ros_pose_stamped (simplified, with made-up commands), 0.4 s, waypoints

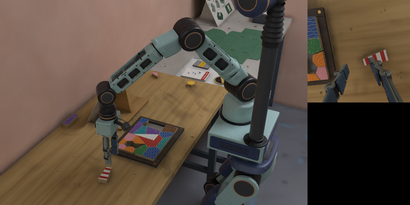R 409 388 75, 0 0 -100, -16 99 0, 53. Base. Camera -299 1390 1086, 39 -75 -54, -89 -46 -1
pose: {position: {x: 0.4095, y: 0.3884, z: 0.0753}, orientation: {x: 0.079, y: -0.997, z: 0.002, w: 0.002}}
gripper: {position: 0.0533}
base: {forward: 0.0000, left: 0.0000, turn_left: 0.000}

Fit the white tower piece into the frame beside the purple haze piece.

pose: {position: {x: 0.4146, y: 0.4293, z: 0.0650}, orientation: {x: 0.103, y: -0.995, z: 0.003, w: 0.000}}
base: {forward: 0.0002, left: 0.0002, turn_left: 0.000}
